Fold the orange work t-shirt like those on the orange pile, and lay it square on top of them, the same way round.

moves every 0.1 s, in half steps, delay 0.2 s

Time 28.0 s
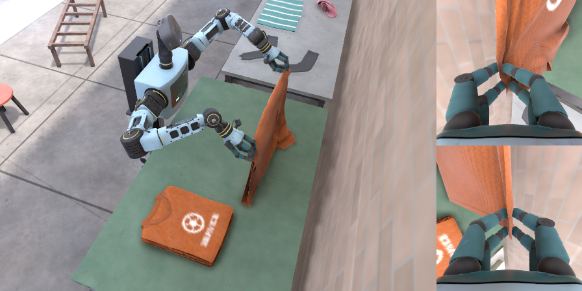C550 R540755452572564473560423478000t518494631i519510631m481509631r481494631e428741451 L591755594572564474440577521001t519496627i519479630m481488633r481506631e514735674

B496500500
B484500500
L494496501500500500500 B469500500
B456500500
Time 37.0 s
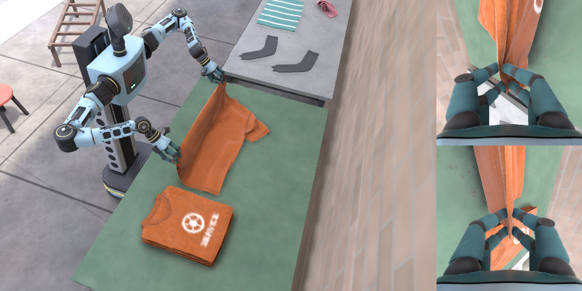C550 R460806482563574477570433474000t518494631i519510631m481509631r481494631e352761472 L512806623562575477430566526000t519496627i519480630m481489633r481506631e449755706

R481558507 L482558508
R489536504 L487536505
hold
R497506502
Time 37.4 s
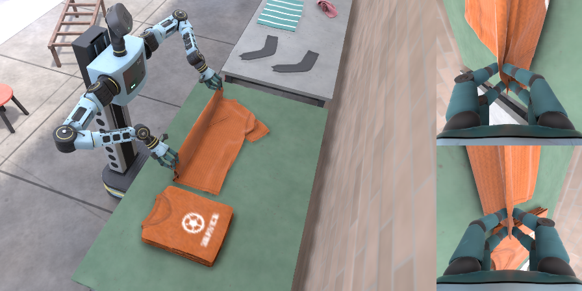C550 R457816483562575477570434474000t518494631i519510631m481509631r481494631e350763473 L509816624562575477430566526000t519496627i519480630m481489633r481506631e449758707

R498500501499500503500 L498502501
hold
R498498501
R498498501500500500500
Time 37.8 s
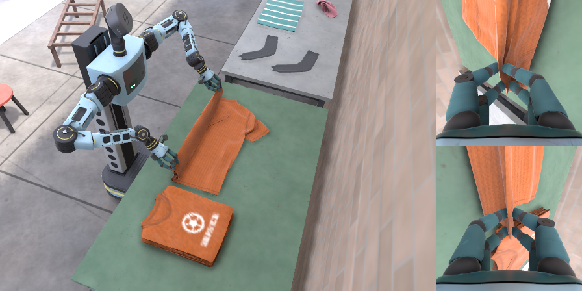C550 R457817483562575477571434474000t518494631i519510631m481509631r481494631e351763473 L509817624562575477430566526000t519496627i519480630m481489633r481506631e449758707

hold
B499500500
B491500500
B476500500
R492496502 L492494502500500500500 B461500501
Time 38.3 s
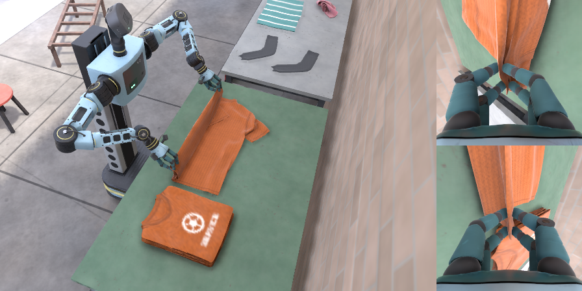C550 R456818483561576477571435474000t518494631i519510631m481509631r481494631e349763473 L508818624562575477429566526000t519496627i519480630m481489633r481506631e448758707

L487492505 B453500501
B452500501
B458500501
B472500501
